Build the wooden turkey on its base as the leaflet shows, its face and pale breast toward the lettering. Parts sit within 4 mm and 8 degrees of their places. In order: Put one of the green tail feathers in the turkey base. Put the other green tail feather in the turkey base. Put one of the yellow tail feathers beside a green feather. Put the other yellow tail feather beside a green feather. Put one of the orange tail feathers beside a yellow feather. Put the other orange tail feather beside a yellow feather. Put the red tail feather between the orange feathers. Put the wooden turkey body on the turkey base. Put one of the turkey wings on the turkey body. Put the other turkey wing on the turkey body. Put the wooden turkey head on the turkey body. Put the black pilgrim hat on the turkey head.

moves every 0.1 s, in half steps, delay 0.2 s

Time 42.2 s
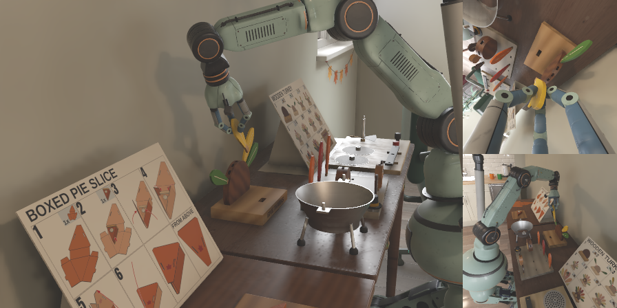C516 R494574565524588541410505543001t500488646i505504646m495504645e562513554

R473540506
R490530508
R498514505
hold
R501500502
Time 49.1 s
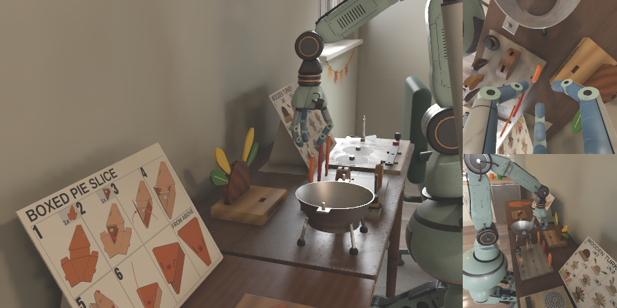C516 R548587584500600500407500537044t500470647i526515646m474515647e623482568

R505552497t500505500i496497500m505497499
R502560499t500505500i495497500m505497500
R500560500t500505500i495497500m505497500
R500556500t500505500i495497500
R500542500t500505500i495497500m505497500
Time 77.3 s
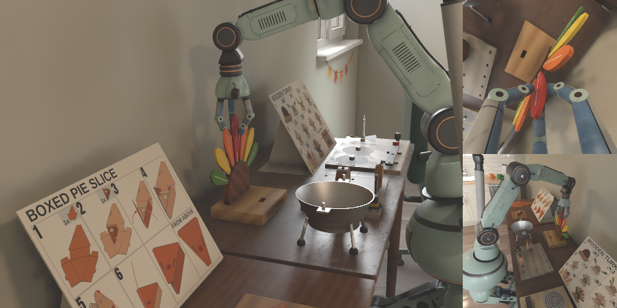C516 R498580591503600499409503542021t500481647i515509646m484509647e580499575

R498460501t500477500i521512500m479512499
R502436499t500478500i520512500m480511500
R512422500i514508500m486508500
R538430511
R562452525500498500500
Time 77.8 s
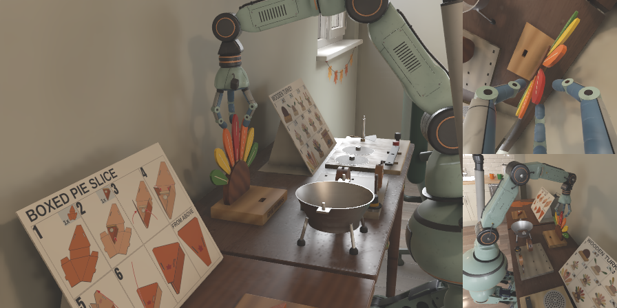C516 R499569591503600500409503542062t500460647i533520647m467519647e582497575

R573480544498496501500
R572508561498496501500
R565528564500496500500
R561538565500496500500
R556548560
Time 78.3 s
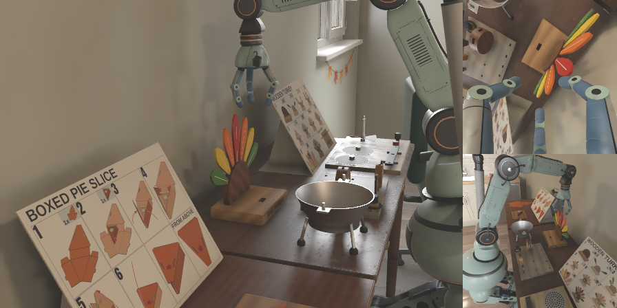C516 R516563602502600499408502540070t500457647i537522646m463521646e597489575

R550554550501498502500
R540554531
R530550513
R519538501
R511526499
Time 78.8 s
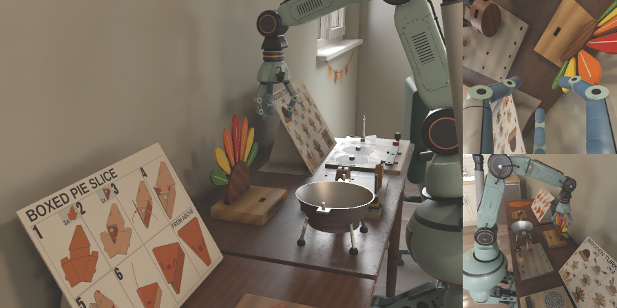C516 R529577615500600498407501538070t500457647i537522646m463522646e602488576

R505512497
hold
hold
hold
B496502500
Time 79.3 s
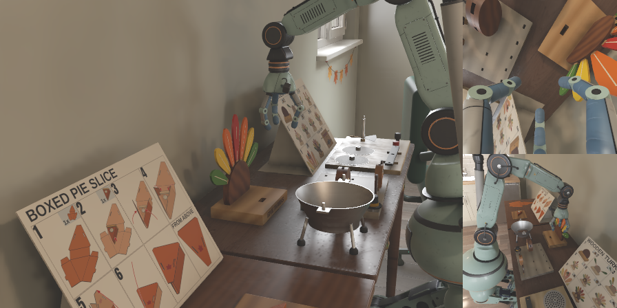C516 R532581615501600499407501538070t500457647i537522646m463522646e602487576

B487508500
B475515499
B464522499
R503498496 B456527499
B452530499
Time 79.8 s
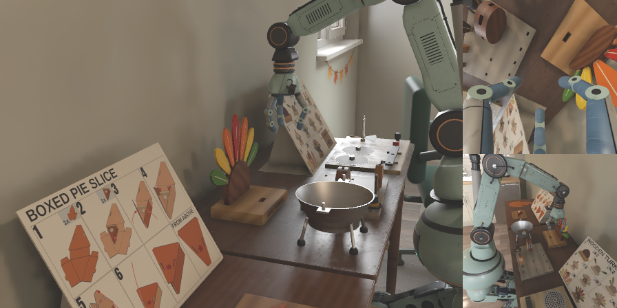C516 R538582606501600499407501538070t500457647i537522646m463522646e609487567

B452529499
B457526499
B465521499
B476515500
R497502504 B489507500
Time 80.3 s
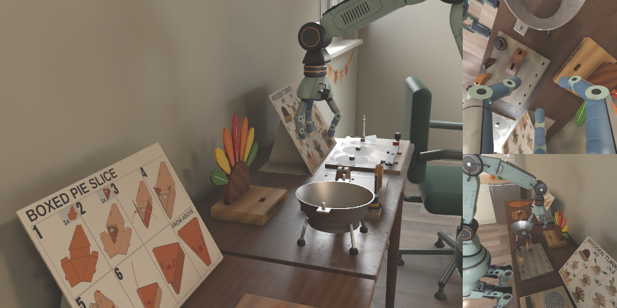C516 R555581582501600499408501538070t500457647i537522646m463522646e626487544

hold
hold
hold
hold
hold
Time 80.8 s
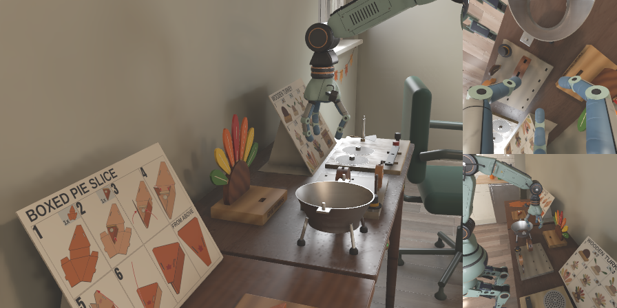C516 R557582580501600499408501538070t500457647i537522646m463522646e627487541

hold
R518506495
R539514492
R557530503
R560548517503498501500
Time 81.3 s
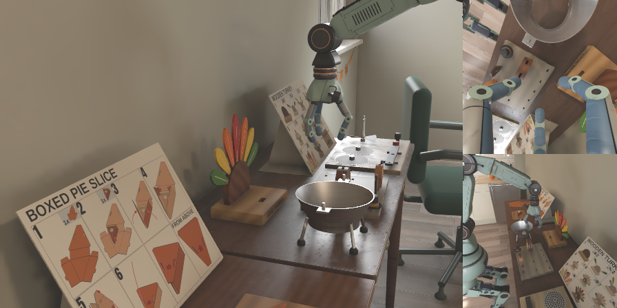C516 R561583579501600499408501538070t500457647i537522646m463522646e630486540

R540558523
R519556522
R506546515
R501532506
R500514500
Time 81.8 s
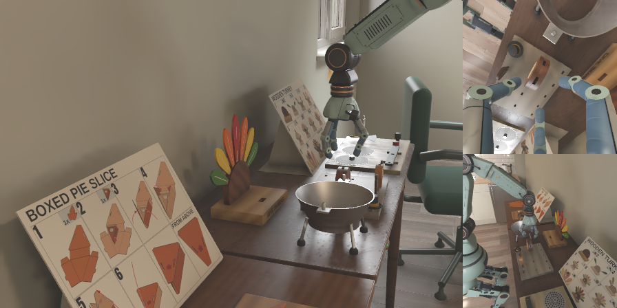C516 R570597584500600500407500537070t500457647i537522646m463522646e630487541

hold
hold
R500500500
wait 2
R500520500t500512500i490494500m510494500
R501542502
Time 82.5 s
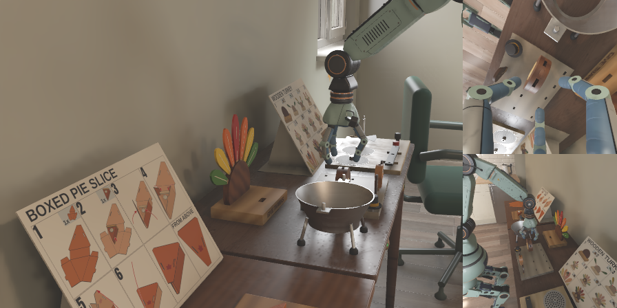C516 R570599584500600500407500537070t500457647i537522646m463522646e629487542

R499556503t500512500i490494500m510494500
R498558501t500512500i490494500m510494500
R500548500t500512500i490494500m510494500
R500530500t500506500i490494500m510494500
R502516499t500508496i492494496m508494496
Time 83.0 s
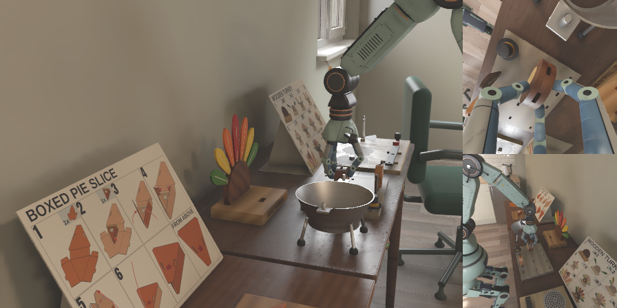C516 R570612584501600500407501537038t500474648i523514647m477514647e622491546

Rt500517491i484488490m516488490
Rt500524487i480485485m520485485
Ri483484487m517484487
Rt500525488i489484491m511484491
Rt500524488i494484493m506484493
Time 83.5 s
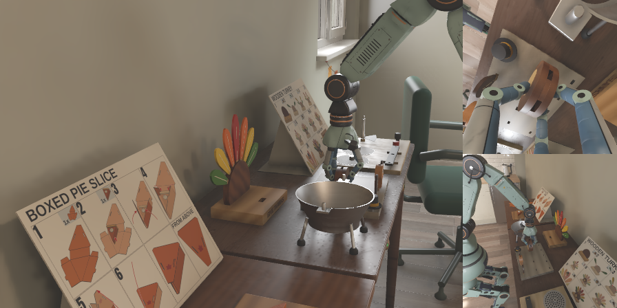C516 R570614584501600500407501537022t500474646i510512642m490512642e621491547

R498496501i494483494m505483494
R498480501
R495460503i495483494m505483494
R475442509500500500500
R453436514i497482494m503483494
R427444508500502500500
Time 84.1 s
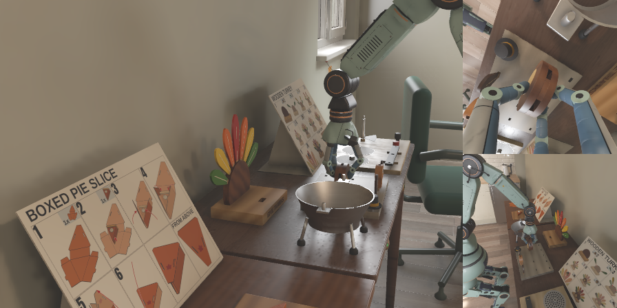C516 R569608585501600500407500537022t500473646i510511642m489511642e623490545

R409460496t500526487i498482494m502482494
R401472486498504501500
R398480485i500482494m501482495
R397484488501504502500m500482495
R397490491i501481495m499482495
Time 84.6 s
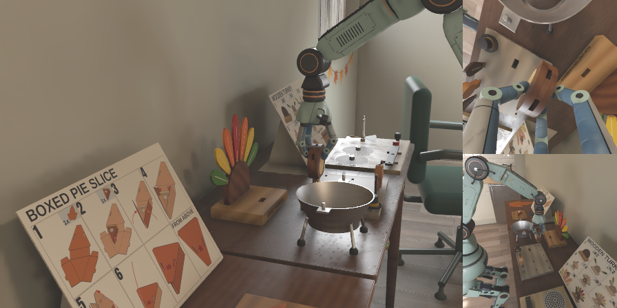C516 R547596584501600499408501539022t500473646i511510642m489510642e613495548

R399498492501502502500
R406508495499502503500
R428524501499502503500t500525488i486488489m514488489
R451538506
R474536507
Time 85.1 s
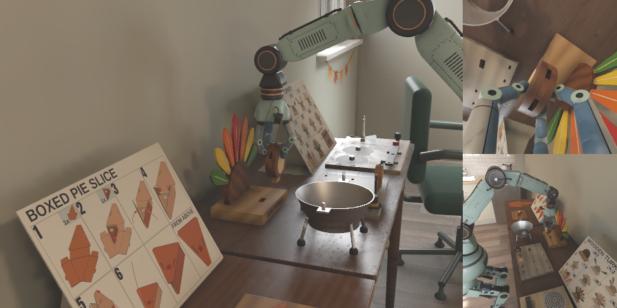C516 R520596583500600500409501542022t500472646i511510642m489510642e595509551

R493526504t500525489i491487492m509487492
R501514502t500524489i491487492m509487492
hold
R500500500
hold
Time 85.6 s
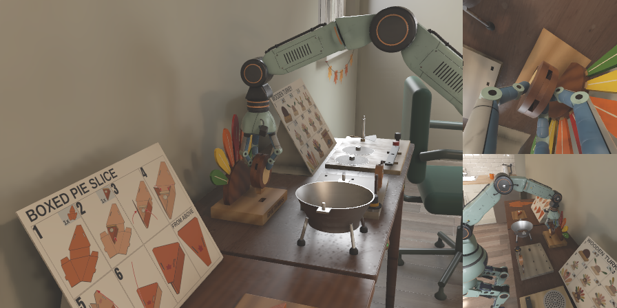C516 R515603584500600500409500542020t500473646i507512640m493512640e592513553

hold
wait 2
R500508500498500496500
R499518498496500493500
R499520498498500492500
R499516498499500494500
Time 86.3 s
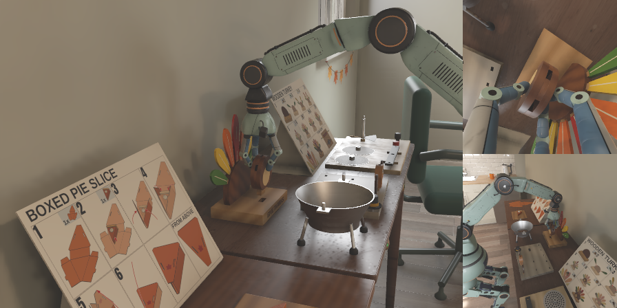C516 R515605583502600498409503542020t500473646i507512640m493512640e590515553

R500512500
R499508503
R500508504
R501510502
hold
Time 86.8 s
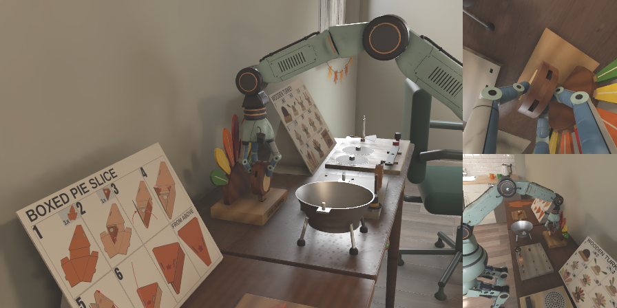C516 R515608584505600498409506542020t500473646i507512640m493512640e588518554

hold
hold
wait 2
R500508500
R500518500
R500520500
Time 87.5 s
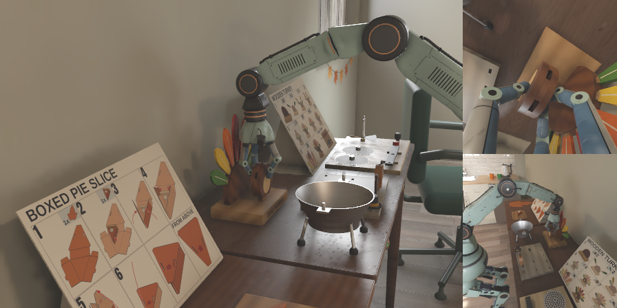C516 R515609584505600498409505542020t500473646i507512640m493512640e588518554

R500514500
R500508500
hold
hold
hold
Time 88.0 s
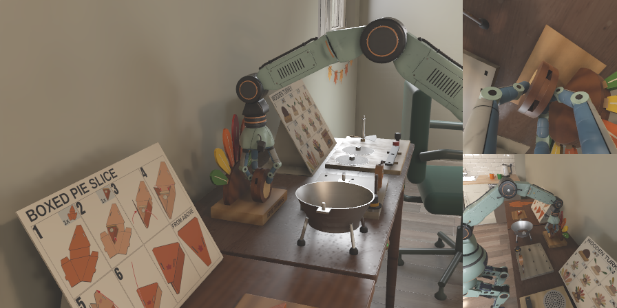C516 R515613584505600498409505542020t500473646i507512640m493512640e587519554

hold
Rt500512495i495493496m505493496
Rt500500499i499500500m501500500
Rt500498500i502501500m498501500
R500502500t500496500i504502500m496502500
Rt500493501i513505503m487505503
Rt500492500i519505505m482505505
Rt500497500i516503505m484503505
Rt500501500i511501503m490501503
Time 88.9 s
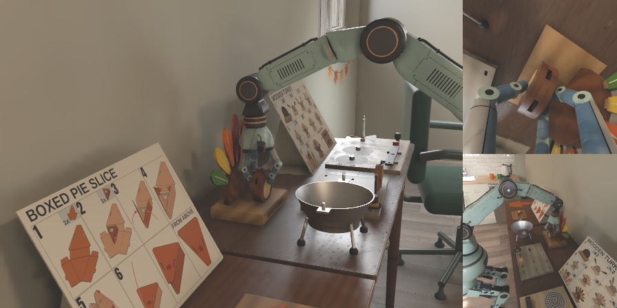C516 R515613584505600498409506542033t500467646i514515642m486515642e587520554

Ri505500502m495500502
Ri503500501m497500501
hold
hold
R498478501t500501500
R500454500
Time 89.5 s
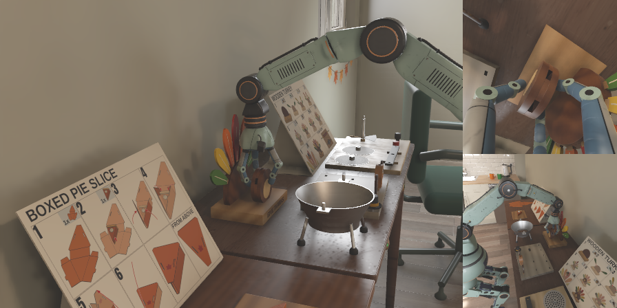C516 R515613584505600498409505542050t500466646i528517646m472517646e587520554

R516430496
R536420491502500499500
R568434495504500498500
R594460501504500500500
R608480509506500499500
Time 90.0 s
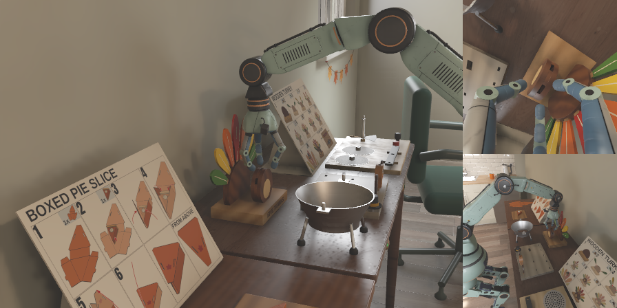C516 R520598583505600499409505542050t500467646i528517646m472517646e596508551

R610492513508500498500
R608498514508500498500
R610498513510500497500
R612494509510498497500
R610494508510496497500
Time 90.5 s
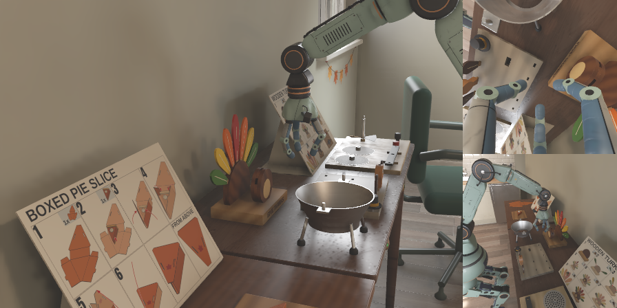C516 R550594585505600506409502542050t500467646i528517646m472517646e618492545

R608498509509498495500
R609504511509498495500
R608516509510496497500
R599526505510494497500
R577538499507496496500
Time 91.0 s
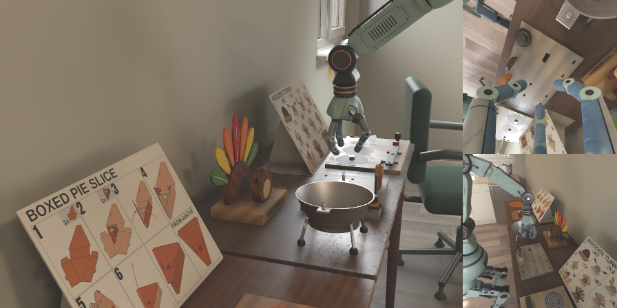C516 R580594588506599515408500540050t500467646i528517646m472517646e638484536

R549546494504498495500
R524542494
R510532497
R502516499
hold
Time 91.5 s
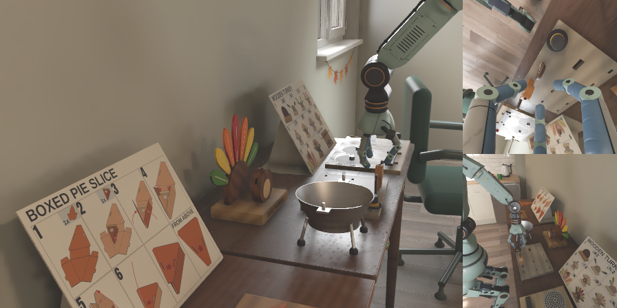C516 R596604587508598519407500537050t500467646i528517646m472517646e639483535

hold
hold
hold
R501516497t500504500i496498500m504498500
R500532496
R499542498t500504500i496498500m504498500
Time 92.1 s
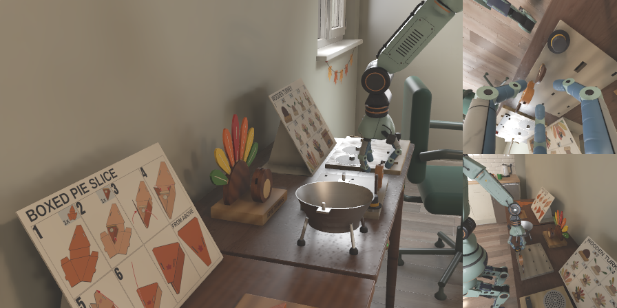C516 R596607587508598519407500537048t500468646i528516646m472516646e638484536

R500544500t500504500i496498500m504498500
R500536500t500504500i496498500m503498500
R499524498t500504500i496498500m503497500
Rt500504500i496498500m503497500
R500502500t500504500i496497500m504498500
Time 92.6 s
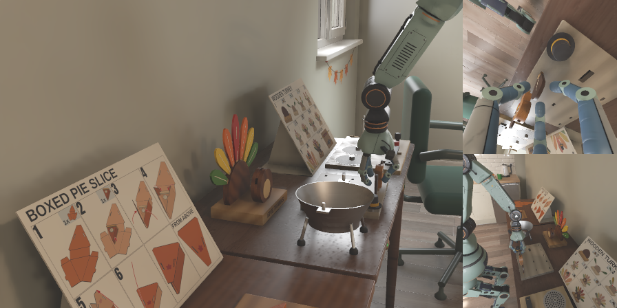C516 R596617587508598519407501537035t500475646i522513646m478513646e631486541

Rt500504500m504498500
Rt500504500i496497500m504498500
Rt500504500i496498500m504498500
Rt500504500i496498500m504498500
Rt500504500i496498500m504498500
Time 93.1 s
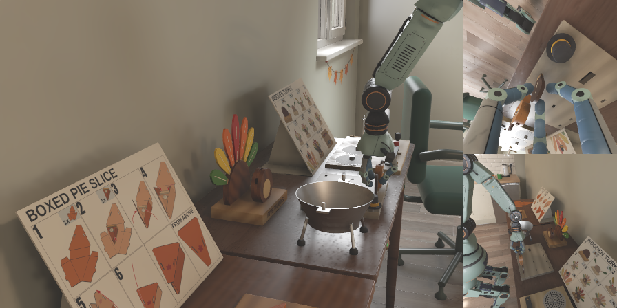C516 R596617587508598519407500537023t500481646i517510646m483510646e631486541

Rt500504500i496498500m504498500
Rt500504500i496498500m504498500
Rt500504500i496497500m504498500
Rt500504500i496497500m504497500
R500498500t500499500i496497500m504497500
